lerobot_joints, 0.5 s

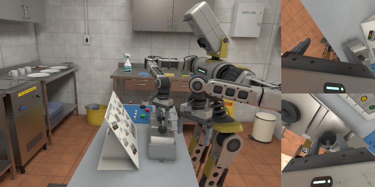R joints 92 12 -104 109 -92 77 59, 331 15 149, 0 0 -100, 61 -79 0, 53. L joints 125 93 -119 126 -88 95 66, 310 380 233, 1 0 -100, 55 -84 0, 110. Torso joints 465. Base. Camera 629 1033 607, -16 -94 -29, -99 16 2
{"right_j1.pos": 91.8, "right_j2.pos": 12.2, "right_j3.pos": -103.5, "right_j4.pos": 108.9, "right_j5.pos": -92.5, "right_j6.pos": 76.9, "right_j7.pos": 59.3, "right_grip.pos": 48, "left_j1.pos": 124.6, "left_j2.pos": 92.8, "left_j3.pos": -118.8, "left_j4.pos": 125.6, "left_j5.pos": -88.1, "left_j6.pos": 95.3, "left_j7.pos": 66.4, "left_grip.pos": 100, "t1.pos": 465.3, "forward.pos": 0.0, "left.pos": 0.0, "turn_left.pos": 0.0}

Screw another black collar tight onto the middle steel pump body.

{"right_j1.pos": 93.2, "right_j2.pos": 11.7, "right_j3.pos": -104.6, "right_j4.pos": 109.3, "right_j5.pos": -92.1, "right_j6.pos": 75.8, "right_j7.pos": -7.8, "right_grip.pos": 48, "left_j1.pos": 124.7, "left_j2.pos": 92.8, "left_j3.pos": -118.6, "left_j4.pos": 125.5, "left_j5.pos": -87.9, "left_j6.pos": 95.6, "left_j7.pos": 66.4, "left_grip.pos": 100, "t1.pos": 463.8, "forward.pos": -0.1, "left.pos": 0.0, "turn_left.pos": 0.0}
